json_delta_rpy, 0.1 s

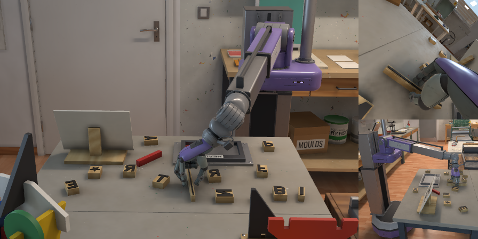R 829 -320 23, 1 -2 -100, 12 -99 3, 23, tips 16 28 122, 24 66 123, 6 66 123, -9 32 78, -19 32 71. Base. Camera 2071 -275 673, -94 -6 -34, -6 100 0

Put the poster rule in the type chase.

{"arm": {"position": {"x": 0.4, "y": -0.5, "z": -0.7}}}
